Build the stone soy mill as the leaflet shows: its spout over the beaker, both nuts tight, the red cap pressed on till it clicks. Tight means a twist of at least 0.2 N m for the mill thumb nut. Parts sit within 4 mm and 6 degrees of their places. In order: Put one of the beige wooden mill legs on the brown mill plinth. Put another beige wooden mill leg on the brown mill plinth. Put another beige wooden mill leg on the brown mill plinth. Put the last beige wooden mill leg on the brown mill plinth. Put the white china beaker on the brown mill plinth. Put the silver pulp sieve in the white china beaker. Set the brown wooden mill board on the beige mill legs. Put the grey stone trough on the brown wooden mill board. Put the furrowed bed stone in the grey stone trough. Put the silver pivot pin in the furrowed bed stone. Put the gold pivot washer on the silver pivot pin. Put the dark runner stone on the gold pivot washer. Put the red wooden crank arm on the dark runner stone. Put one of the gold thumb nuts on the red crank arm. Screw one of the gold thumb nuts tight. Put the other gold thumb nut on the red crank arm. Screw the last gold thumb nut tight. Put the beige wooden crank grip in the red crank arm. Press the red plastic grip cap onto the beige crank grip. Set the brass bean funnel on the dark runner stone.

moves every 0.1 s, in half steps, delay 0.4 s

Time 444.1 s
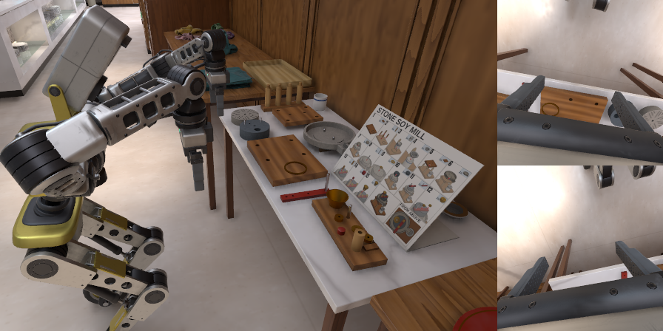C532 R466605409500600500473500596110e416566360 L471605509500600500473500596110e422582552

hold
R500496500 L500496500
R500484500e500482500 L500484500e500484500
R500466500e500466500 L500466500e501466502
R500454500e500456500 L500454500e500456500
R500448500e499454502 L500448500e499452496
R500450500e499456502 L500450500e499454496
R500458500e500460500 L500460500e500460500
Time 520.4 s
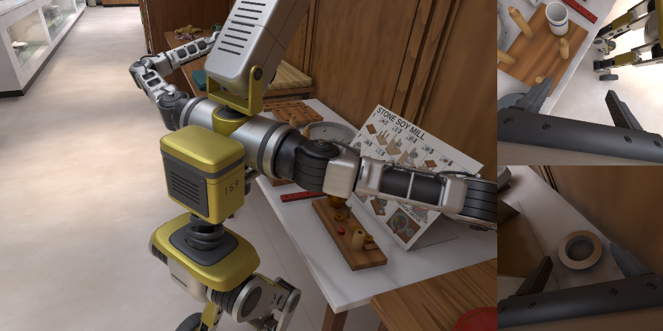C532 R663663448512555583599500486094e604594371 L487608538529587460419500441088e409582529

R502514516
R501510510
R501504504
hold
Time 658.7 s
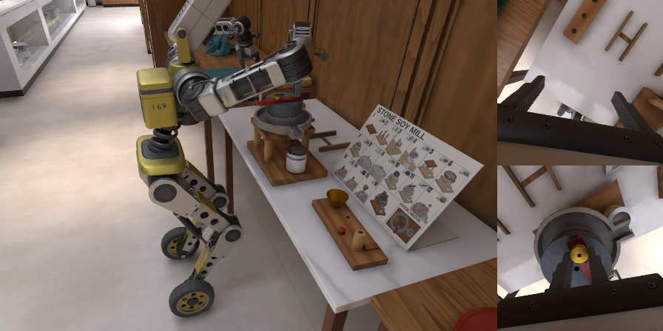C532 R542604539500600500505500400030e527556469 L502612634520597516561500421110e429569661

R506498500500476500500
R504500499500432500500e504506501
R502500499500402500500
R500498500500392500500
R500500500500390500500
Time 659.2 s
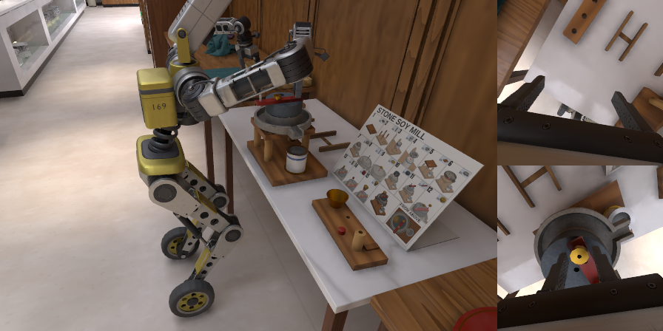C532 R543604539500600500505500400040e527556469 L502612634520597516561500421110e429569661

R500500500500392500500
R500500500500392500500
R500500500500392500500e504512501
R500500500500392500500
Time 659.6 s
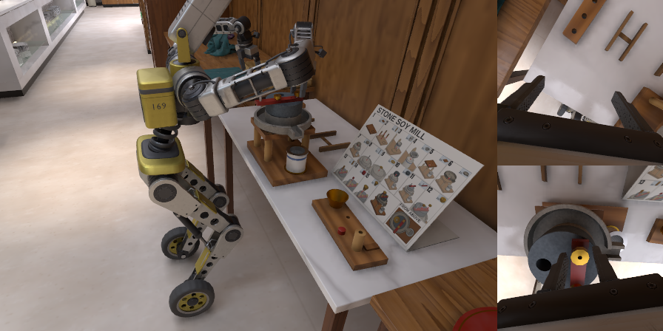C532 R543604539500600500556500417040e529559469 L502612634520597516561500421110e429569661

R500500500500392500500
R500500500500392500500
R500500500500390500500
R500500500500390500500e501500502
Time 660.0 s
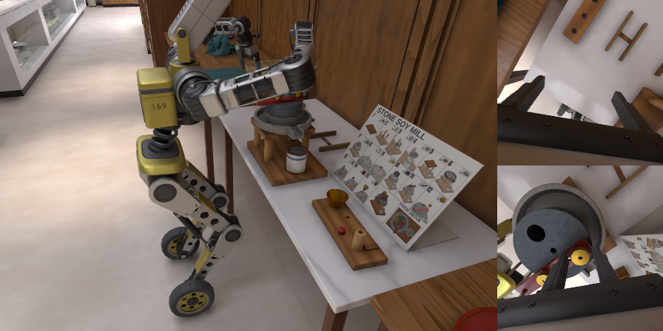C532 R543604539500600500599500485040e531563469 L502612634520597516561500421110e429569661

R500502500500392500500e496488499
R500500500500392500500
R500500500500392500500
R500500500500392500500e500498500
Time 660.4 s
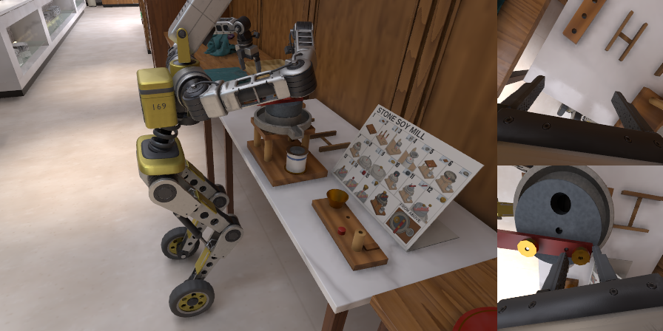C532 R543604539500600500571500571040e532567470 L502612634520597516561500421110e429569661

R500500500500392500500e498490499
R500498500500392500500
R500502500500392500500
R500502500500416500500
